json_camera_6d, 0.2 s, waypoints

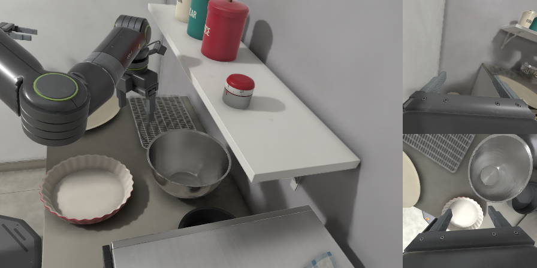R -171 -64 832, -9 77 64, 82 42 -38, 86. L -708 -414 1322, 95 6 31, 24 47 -85, 110. Camera 1565, 17 -78 -60
{"right": {"position": [-0.171, -0.064, 0.832], "rotation": [0.558, -0.489, 0.671, 0.825, 0.417, -0.381], "gripper": 0.086}, "left": {"position": [-0.708, -0.414, 1.322], "rotation": [0.198, -0.881, -0.430, 0.242, 0.469, -0.849], "gripper": 0.110}}

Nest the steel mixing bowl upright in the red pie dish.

{"right": {"position": [-0.160, -0.043, 0.879], "rotation": [0.510, -0.586, 0.630, 0.860, 0.338, -0.381], "gripper": 0.060}, "left": {"position": [-0.708, -0.414, 1.322], "rotation": [0.196, -0.881, -0.430, 0.242, 0.469, -0.850], "gripper": 0.110}}
